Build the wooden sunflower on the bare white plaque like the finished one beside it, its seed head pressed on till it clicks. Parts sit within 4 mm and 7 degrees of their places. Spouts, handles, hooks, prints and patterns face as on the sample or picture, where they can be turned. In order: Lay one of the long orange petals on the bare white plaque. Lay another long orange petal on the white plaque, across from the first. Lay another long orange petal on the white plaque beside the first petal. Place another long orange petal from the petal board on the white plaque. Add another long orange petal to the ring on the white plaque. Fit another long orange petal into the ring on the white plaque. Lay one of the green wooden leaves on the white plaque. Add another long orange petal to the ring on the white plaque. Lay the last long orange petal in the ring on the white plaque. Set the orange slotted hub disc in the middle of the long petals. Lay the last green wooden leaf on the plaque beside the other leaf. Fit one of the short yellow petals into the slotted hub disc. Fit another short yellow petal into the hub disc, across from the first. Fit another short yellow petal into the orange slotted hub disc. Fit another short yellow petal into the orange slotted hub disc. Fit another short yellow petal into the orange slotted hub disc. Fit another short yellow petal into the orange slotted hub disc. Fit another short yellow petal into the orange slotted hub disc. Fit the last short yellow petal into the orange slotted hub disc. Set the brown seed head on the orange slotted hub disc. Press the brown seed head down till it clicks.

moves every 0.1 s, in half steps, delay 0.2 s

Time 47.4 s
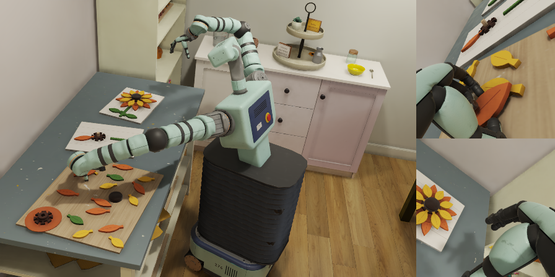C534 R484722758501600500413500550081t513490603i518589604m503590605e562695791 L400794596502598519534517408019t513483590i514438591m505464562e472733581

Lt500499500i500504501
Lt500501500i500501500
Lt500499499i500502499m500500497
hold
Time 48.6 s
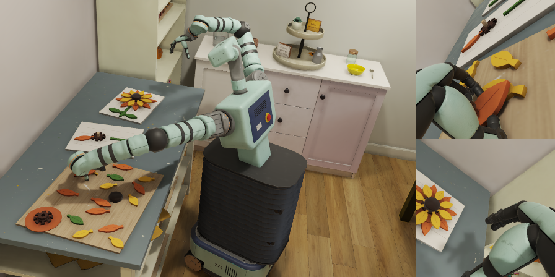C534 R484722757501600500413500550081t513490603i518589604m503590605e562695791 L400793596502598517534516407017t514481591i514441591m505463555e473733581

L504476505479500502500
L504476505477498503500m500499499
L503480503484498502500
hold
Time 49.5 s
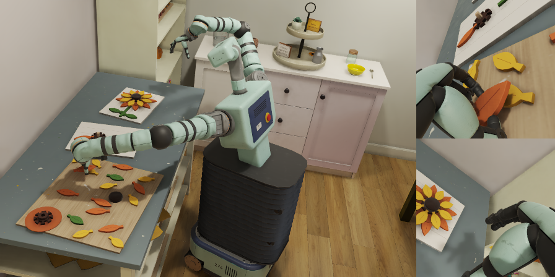C534 R484722758501600500413500550081t513490603i518589604m503590605e562695791 L400788596500600501535501406017t514481591i514441591m505462554e477728579

L513496549
L518498566500502500500
L520498582500504500500
L521498591
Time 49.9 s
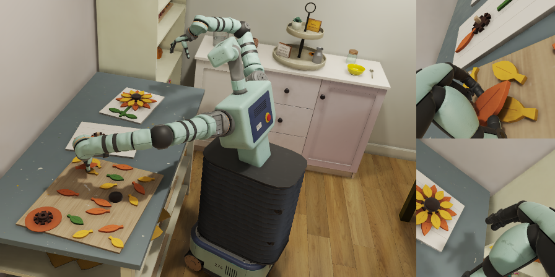C534 R484722758501600500413500550081t513490603i518589604m503590605e562695791 L402788604500600501534501406017t514481591i514441591m505462554e478726578

L522496592501502502500
L522496592500504500500
L523498594
L523498594502504499500
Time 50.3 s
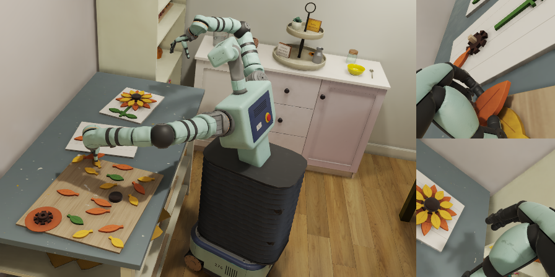C534 R484722758501600500413500550081t513490603i518589604m503590605e562695791 L406788624500600500531501405017t514481591i514441591m505462554e478726578

L522496592e475502523
L522496592501502502500e470502527
L523496594501504502500e468502532
L524498592
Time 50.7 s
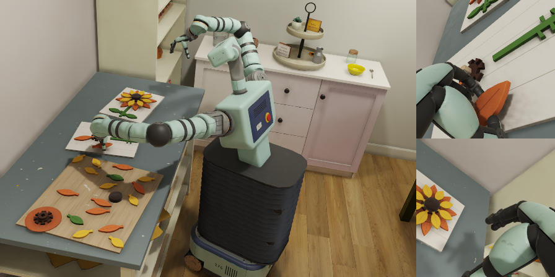C534 R484722758501600500413500550081t513490603i518589604m503590605e562695791 L411789647500600501529501404017t514481591i514441591m505462554e473726582

L521498578500502500500
L516500562500502500500t499498499
L512506545502502499500
L509510527
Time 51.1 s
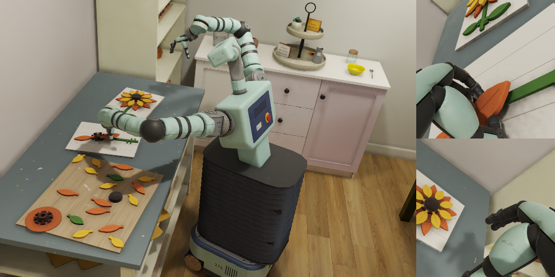C534 R484722758501600500413500550081t513490603i518589604m503590605e562695791 L415789665500600500527500404017t514481591i514441591m505462554e467727589

L505506513
hold
hold
hold
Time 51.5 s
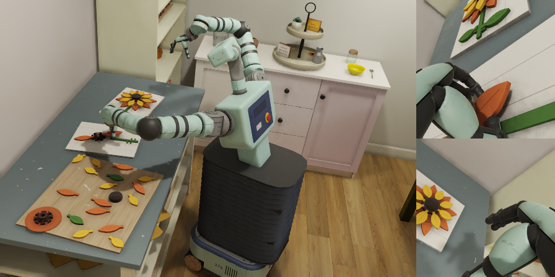C534 R484722758501600500413500550081t513490603i518589604m503590605e562695791 L416791669500600501527501404017t514481591i514441591m505462554e465727591

hold
hold
L501496497
hold
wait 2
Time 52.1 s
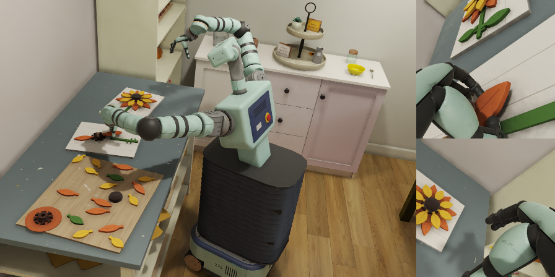C534 R484722758501600500413500550081t513490603i518589604m503590605e562695791 L416791668500600501527501404017t514481591i514441591m505462554e465727591

L504498500499500503500
L505498502499498503500
L505498502498498501500
L503500503497500499500
L500502504495500498500
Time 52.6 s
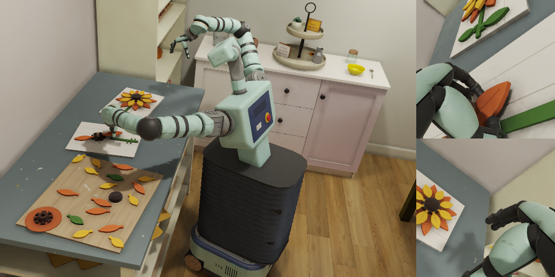C534 R484722758501600500413500550081t513490603i518589604m503590605e562695791 L416792668499600501527501404017t514481591i514441591m505462554e465727591

L500504506493500499500
L502502506490500497500
L503500501486500497500
L502500499486500497500
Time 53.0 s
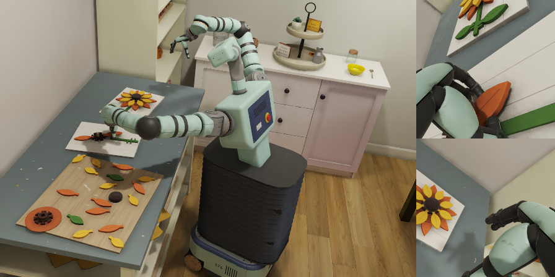C534 R484722758501600500413500550081t513490603i518589604m503590605e562695791 L416793669501600495527495404017t514481590i514441591m505462554e463727593

L502500499490500496500
L503498501495500498500
hold
hold
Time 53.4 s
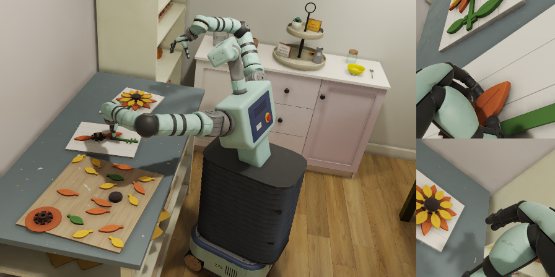C534 R484722758501600500413500550081t513490603i518589604m503590605e562695791 L416794669504599487527487405017t513481590i514441591m505462554e462727596

Lt500499500i501502499
L502496499t500501500i500501500
Li500499500
Lt500502500i500498500
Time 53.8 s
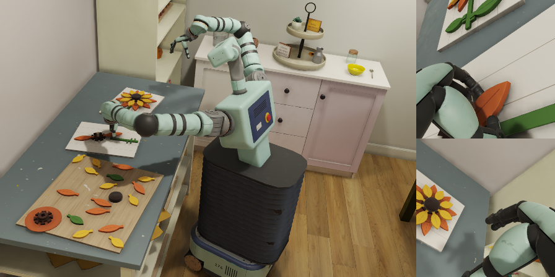C534 R484722758501600500413500550081t513490603i518589604m503590605e562695791 L416793669504599487527487405017t513482590i514440591m505462554e462727596

Lt500502500i500498500
Lt499503500i499497500
Lt499504500
Lt499502500
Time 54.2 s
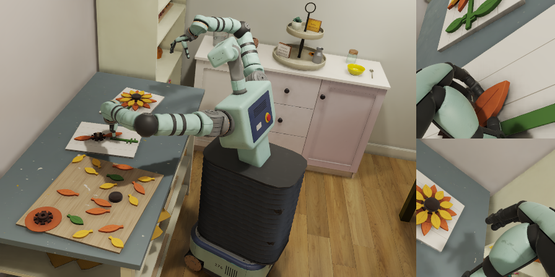C534 R484722758501600500413500550081t513490603i518589604m503590605e562695791 L416793669504599487527487405020t513484590i514438592m505462554e462727596

Lt500501500i500498500
hold
hold
hold
hold
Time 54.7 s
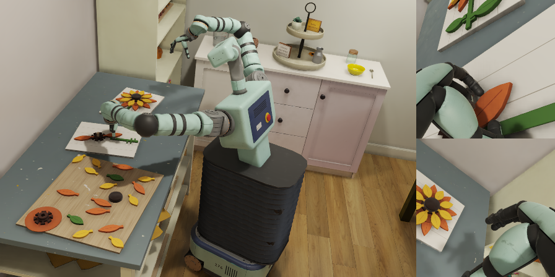C534 R484722758501600500413500550081t513490603i518589604m503590605e562695791 L416793669504599487527487405024t513486590i514436591m505462554e462727596

hold
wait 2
L502480499i499498500
L503468497
L510474487500504500500i500499500m500501503
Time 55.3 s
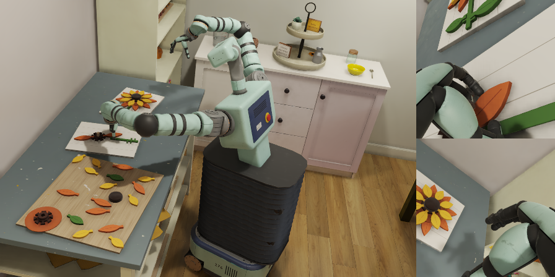C534 R484722758501600500413500550081t513490603i518589604m503590605e562695791 L416791669504599487527487405025t513486590i513434591m505462554e462727596

L517486474502510499500m500500505
L524494454504518500500i500501500m500500505
L532496435505524502500m500500505
L540496422507530501500
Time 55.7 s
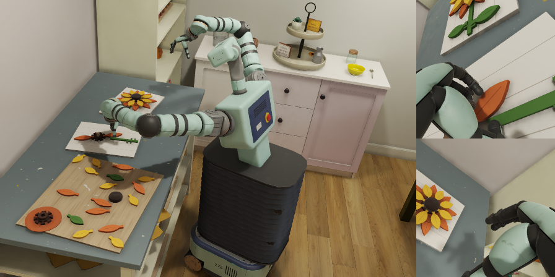C534 R484722758501600500413500550081t513490603i518589604m503590605e562695791 L419789663502599489520489403025t513486590i513434591m505463559e466726590

L542496412509532501500
L543498409508534499500m500500501
L543498409507534497500
L543496409507534497500
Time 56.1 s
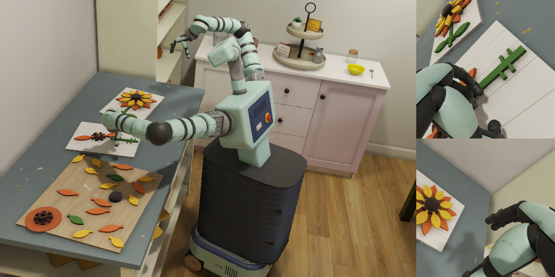C534 R484722757501600500413500550081t513490603i518589604m503590605e562695791 L428789642499600496493496400024t513486590i513435591m505463562e478725578

L543496409507534497500
L543498409506534498500
L543498409501534497500
L544498411499534498500e528500484
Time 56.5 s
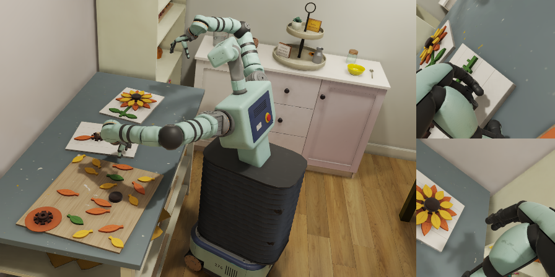C534 R484722758501600500413500550081t513490603i518589604m503590605e562695791 L436789624499600501471501404024t513486590i513435591m505463562e489723572

L544496411499534498500
L543496409497536499500
L543498409497536499500
L544498411497534499500
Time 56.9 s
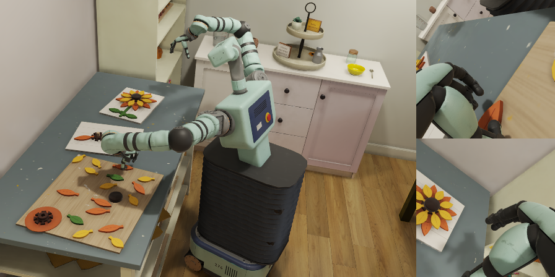C534 R484722757501600500413500550081t513490603i518589604m503590605e562695791 L445789604500600502447501415024t513486590i513435591m505463562e497721568

L542498412497532499500
L538498422497530499500
L531498438497524499500
L522502459497516499500e502502499
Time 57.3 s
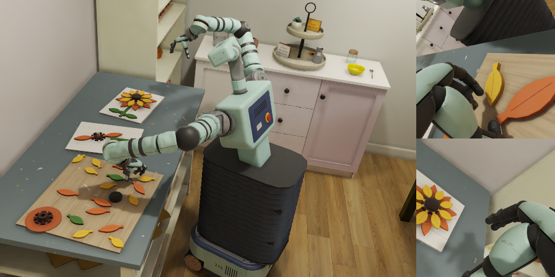C534 R484722758501600500413500550081t513490603i518589604m503590605e562695791 L454789586500600502428501431024t513486590i513435591m505463562e502719567

L516506474497510499500
L507502486499506498500
hold
hold
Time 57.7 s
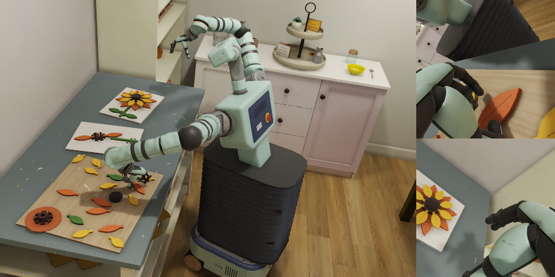C534 R484722758501600500413500550081t513490603i518589604m503590605e562695791 L457790579501600501422501437024t513486590i513435591m505463562e503718567

hold
L503506501
L503516501498498501500
L501518502
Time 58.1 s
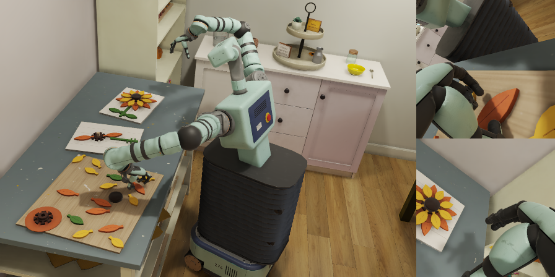C534 R484722758501600500413500550081t513490603i518589604m503590605e562695791 L457791579501600501422501437024t513486590i513435591m505463562e503719567

L501514502500500500500
L503508501
L503502501
Lt501501500
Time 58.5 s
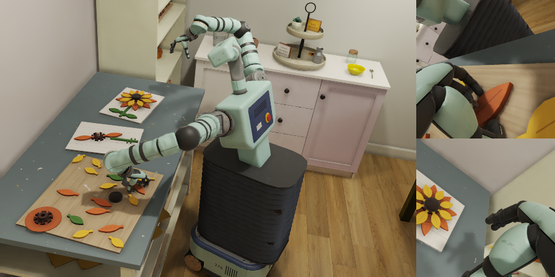C534 R484722758501600500413500550081t513490603i518589604m503590605e562695791 L457795579501600501422501437024t513486590i513435591m505463562e501719567

L502500499
Lt501498501i500502501
Lt501497501i500504501
hold
Lt501497500i501505500
Lt501497500i501505500
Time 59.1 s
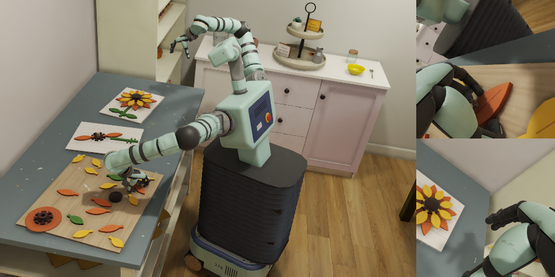C534 R484722758501600500413500550081t513490603i518589604m503590605e562695791 L457795579501600501422501437022t513485590i514437591m505463562e501719567

Li501505500
Lt500501500i500500501
Lt500499500i500501500m500500499
Lt500498499i500503499m500500497
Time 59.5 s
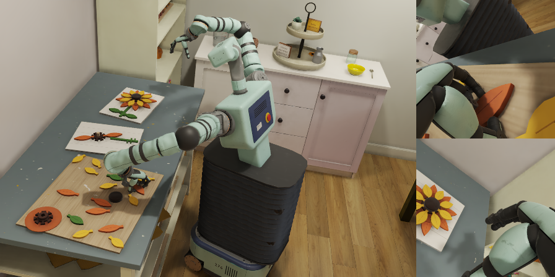C534 R484722758501600500413500550081t513490603i518589604m503590605e562695791 L457795579501600501422501437017t514482590i514441591m505463560e501719567

hold
Lt500497500i500504500m500500497
Lm500500497
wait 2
L502492499m500500497
L502484499
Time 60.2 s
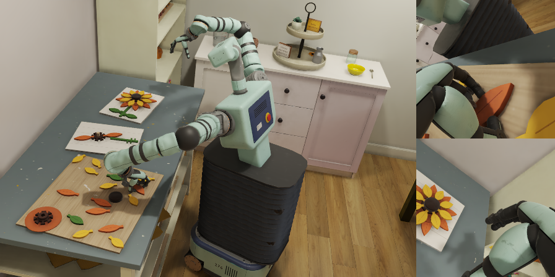C534 R484722758501600500413500550081t513490603i518589604m503590605e562695791 L457795579501600501422501437017t514482590i514441591m505463557e501719567

L503480501
L505480502
L503484501i501504498
Lt500500499i501503498m500500501
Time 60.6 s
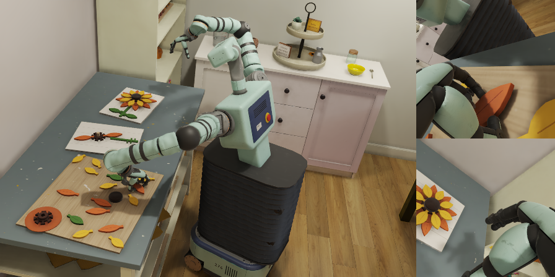C534 R484722757501600500413500550081t513490603i518589604m503590605e562695791 L457792579501600500422501437017t514482591i514441592m505463554e502718567

Lm500500502
L503498501t500499499i500503499
L503496501500502500500
L499490507500506500500
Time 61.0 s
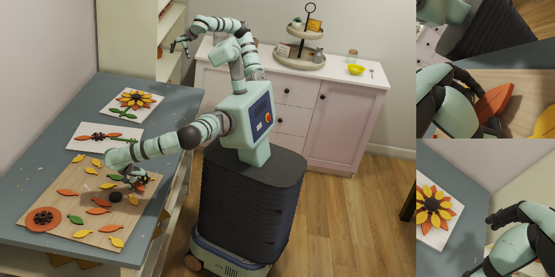C534 R484722758501600500413500550081t513490603i518589604m503590605e562695791 L457791579501600500422501437017t514482590i514441591m505463556e502718567

L493484514500510500500
L484486524500518500500
L477490533500526500500
L473494539500532500500
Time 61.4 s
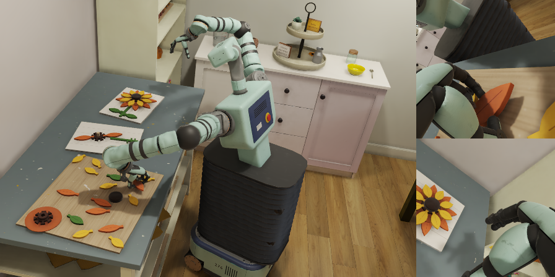C534 R484722758501600500413500550081t513490603i518589604m503590605e562695791 L455789582501600500417501444017t514482590i514441591m505463556e500718568

L470496542500534500500
L469496545501536502500
L469496545501536502500
L469496545500536500500
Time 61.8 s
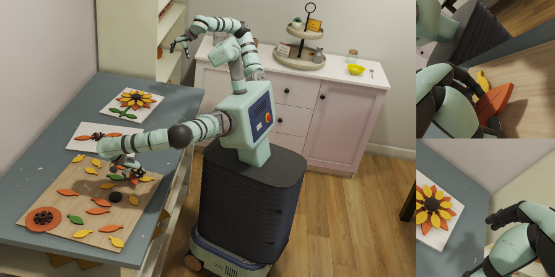C534 R484722758501600500413500550081t513490603i518589604m503590605e562695791 L448789590501600500407501464017t514482590i514441591m505463556e490721572

L469498545500536500500
L469498545501536502500
L469496545501536502500
L469496545500536500500
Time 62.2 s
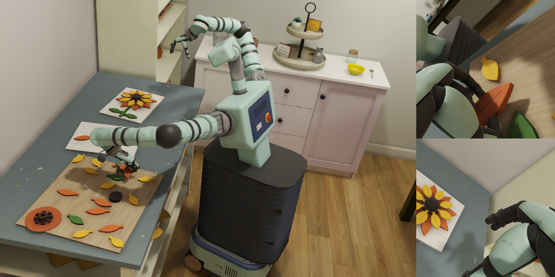C534 R484722758501600500413500550081t513490603i518589604m503590605e562695791 L441789600501600500400501491017t514482590i514441591m505463556e480725577

L469496545500536500500
L468496543499536503500e454510542
L470496542499536503500
L470494544500538500500
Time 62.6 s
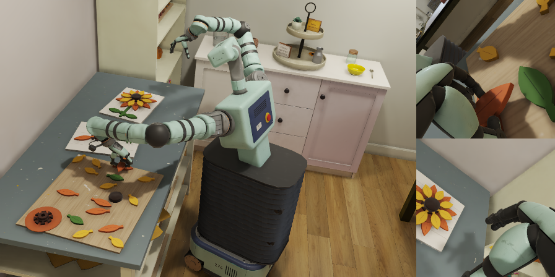C534 R484722758501600500413500550081t513490603i518589604m503590605e562695791 L433789610501600500402501519017t514482590i514441591m505463556e470728584

L469494545500536500500
L469494545501536502500
L470494544501536502500
L468494543498536501500
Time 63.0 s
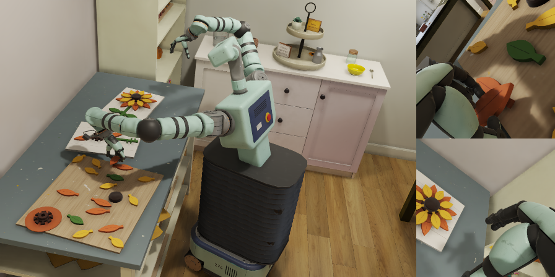C534 R484722758501600500413500550081t513490603i518589604m503590605e562695791 L425789619501600499411501546017t514482590i514441591m505463556e463729594

L469492545498536501500
L470492544501536502500e475488555
L470492542501536502500
L469490545500536500500
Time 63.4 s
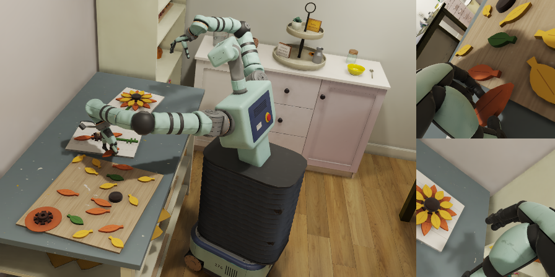C534 R484722758501600500413500550081t513490603i518589604m503590605e562695791 L417788630501600499430501571017t514482590i514441591m505463556e457727605

L469488545500536500500
L470490542501536502500e486490555
L470490542501536502500
L469488545499538503500
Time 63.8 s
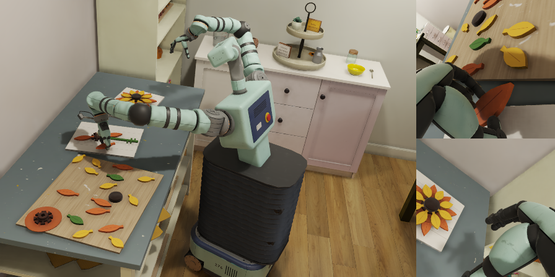C534 R484722758501600500413500550081t513490603i518589604m503590605e562695791 L409787640501600499452501588017t514482590i514441591m505463556e453725617

L469488545499538503500
L468492543501536502500
L468494543501536502500
L470496544500536500500
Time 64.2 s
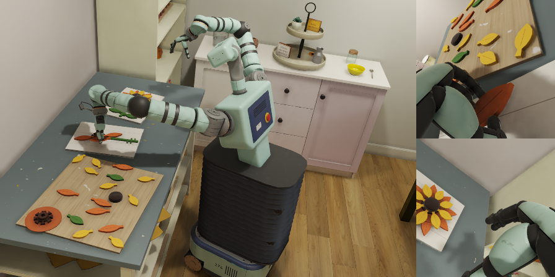C534 R484722758501600500413500550081t513490603i518589604m503590605e562695791 L403785649500600498475502597017t514482590i514441591m505463556e452724627

L470496544500536500500t500498500i501504499
L468496543501536502500m500500499
L468498543501536502500
L470498542501536502500
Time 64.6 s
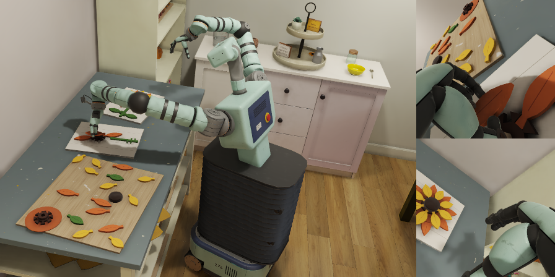C534 R484722758501600500413500550081t513490603i518589604m503590605e562695791 L395785659500600498503502600017t514482591i514441591m505463556e451725636

L471498540501536502500t499497499i500504499m500500499
L475500534501532502500
L480504530501526502500
L487516520500516500500
